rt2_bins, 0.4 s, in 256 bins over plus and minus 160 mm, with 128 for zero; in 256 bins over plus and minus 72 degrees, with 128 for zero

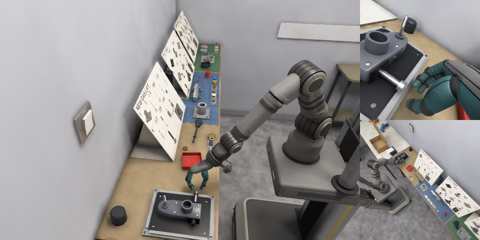R 478 229 35, 0 29 -96, 100 1 0, 20, tips 13 23 104, 20 56 105, 5 56 105. Base. Camera 463 838 807, 10 -79 -61, -99 -14 1

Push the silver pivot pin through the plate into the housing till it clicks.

0 127 131 128 132 128 127 230 128 132 128 128 124 128 128 124 128 128 128 128
